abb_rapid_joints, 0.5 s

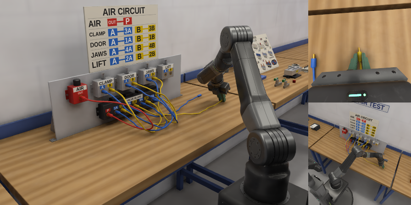R joints 26 49 71 -34 48 77, 588 -423 17, 7 -49 -87, -99 -14 0, 12. Torso joints 353. Base. Camera -362 846 555, 73 -59 -34, -64 -77 -1
MoveAbsJ [26.3,49.0,71.0,-34.0,47.5,76.5], vmax, fine, tool0;
g_MoveTo 12.4;
Set_torso [353.3];
Set_base [0.0,0.0,0.0];

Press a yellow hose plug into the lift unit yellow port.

MoveAbsJ [25.6,46.5,71.1,-32.5,48.2,72.4], vmax, fine, tool0;
g_MoveTo 0.0;
Set_base [0.2,0.0,0.0];
